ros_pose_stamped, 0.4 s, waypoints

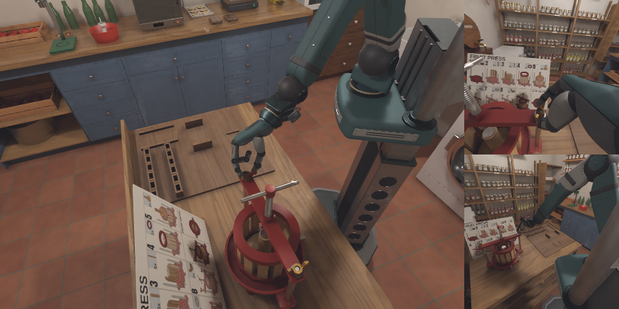R 407 443 257, -10 58 -81, 98 18 1, 9, tips 1 29 122, 18 64 126, 6 43 71. Base. Camera 329 877 774, 18 -68 -71, -98 -21 -5
pose: {position: {x: 0.4070, y: 0.4427, z: 0.2573}, orientation: {x: -0.606, y: -0.733, z: -0.204, w: 0.234}}
gripper: {position: 0.0095}
thumb: {thumb_x: 0.0010, thumb_y: 0.0292, thumb_z: 0.1220}
index: {index_x: 0.0181, index_y: 0.0639, index_z: 0.1256}
middle: {middle_x: 0.0065, middle_y: 0.0434, middle_z: 0.0706}
base: {forward: 0.0000, left: 0.0000, turn_left: 0.000}

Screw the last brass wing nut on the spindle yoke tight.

pose: {position: {x: 0.4116, y: 0.4381, z: 0.2547}, orientation: {x: -0.586, y: -0.772, z: -0.151, w: 0.195}}
gripper: {position: 0.0179}
thumb: {thumb_x: 0.0148, thumb_y: 0.0231, thumb_z: 0.1245}
index: {index_x: 0.0167, index_y: 0.0698, index_z: 0.1255}
middle: {middle_x: 0.0065, middle_y: 0.0434, middle_z: 0.0738}
